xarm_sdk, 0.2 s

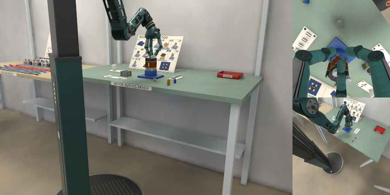R 442 198 1020, 1 0 -100, -70 72 0, 22, tips 0 -21 151, 16 9 151, -17 10 151. Base. Camera -300 -1185 1166, 43 86 -26, 89 -45 0
arm.set_servo_cartesian([441.8, 198.3, 1020.2, -179.7, 0.5, -135.6])
arm.set_gripper_position(129)
arm.move_thumb(0.0, -20.8, 151.3)
arm.move_index(16.1, 9.3, 150.9)
arm.move_middle(-16.6, 9.6, 150.7)
base.move(0.0, 0.0, 0.0)

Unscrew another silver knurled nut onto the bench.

arm.set_servo_cartesian([448.4, 259.8, 1031.4, -180.2, 0.0, -140.4])
arm.set_gripper_position(90)
arm.move_thumb(0.0, -17.2, 149.9)
arm.move_index(11.0, 6.0, 149.1)
arm.move_middle(-11.5, 7.3, 148.9)
